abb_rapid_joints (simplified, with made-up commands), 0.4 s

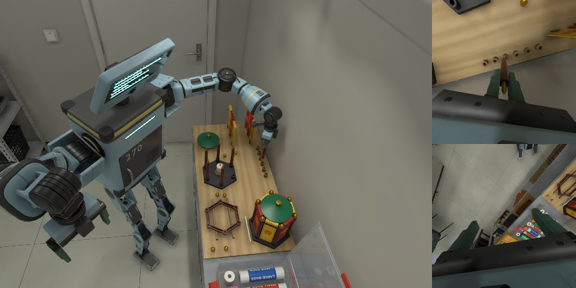R joints 164 52 -132 75 -58 115 -165, 378 -453 593, 0 0 -100, 0 100 0, 110. L joints 106 62 -113 74 98 -76 22, 486 505 194, 0 1 -100, -18 98 1, 16. Torso joints 517. Base. Camera 801 -552 1273, -36 60 -72, 83 55 4
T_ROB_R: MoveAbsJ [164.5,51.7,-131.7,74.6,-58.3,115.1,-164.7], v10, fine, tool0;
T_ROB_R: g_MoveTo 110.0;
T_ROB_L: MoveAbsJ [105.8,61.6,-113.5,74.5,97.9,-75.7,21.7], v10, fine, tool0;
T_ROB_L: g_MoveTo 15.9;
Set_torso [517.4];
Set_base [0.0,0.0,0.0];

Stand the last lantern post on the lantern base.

T_ROB_R: MoveAbsJ [165.0,51.8,-131.6,74.7,-58.4,115.3,-164.7], v10, fine, tool0;
T_ROB_L: MoveAbsJ [110.3,64.2,-114.5,93.0,94.5,-76.9,37.7], v200, fine, tool0;
T_ROB_L: g_MoveTo 0.0;
Set_torso [515.9];
